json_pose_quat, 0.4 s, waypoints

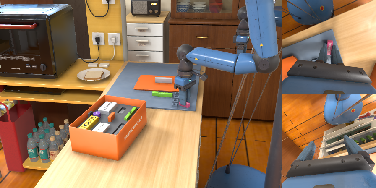R 145 -217 121, 0 0 -100, 0 100 0, 94. L 305 207 33, -1 -1 -100, 30 95 -1, 17. Base. Camera -122 1528 707, 40 -82 -42, -90 -42 -3
{"right": {"position": [0.145, -0.217, 0.121], "rotation": [0.000, 0.000, 1.000, -0.002], "gripper": 0.094}, "left": {"position": [0.305, 0.207, 0.033], "rotation": [0.004, -0.151, -0.989, 0.003], "gripper": 0.017}, "base": [0.000, 0.000, 0.000]}

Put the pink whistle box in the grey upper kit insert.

{"left": {"position": [0.326, 0.238, 0.119], "rotation": [-0.023, -0.224, -0.974, -0.008], "gripper": 0.009}}
